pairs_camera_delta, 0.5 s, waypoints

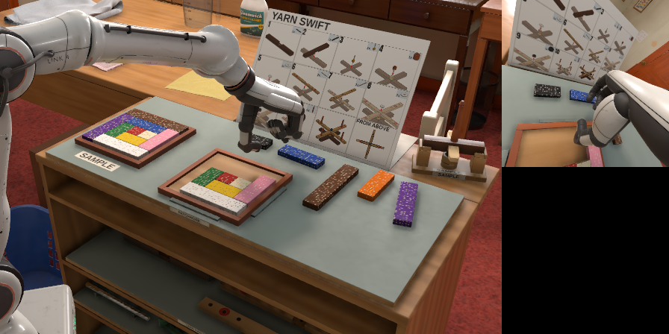R 45 -45 1298, 3 84 55, 88 -28 38, 31, tips 22 30 157, 23 103 159, 9 62 105, -14 58 92, -30 55 84. Base. Camera 1563, 1 -85 -52

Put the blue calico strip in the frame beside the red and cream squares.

position x=+55 y=-6 z=+35 rotation rx=-1.0 ry=-20.6 rz=-12.1 grip=+1 thumb thumb_x=+0 thumb_y=+0 thumb_z=+0 index index_x=+0 index_y=+0 index_z=+0 middle middle_x=+0 middle_y=+0 middle_z=-1 ring ring_x=+0 ring_y=-1 ring_z=+2 little little_x=+0 little_y=+1 little_z=+0 | base forward=+0 left=+0 turn_left=+0.0
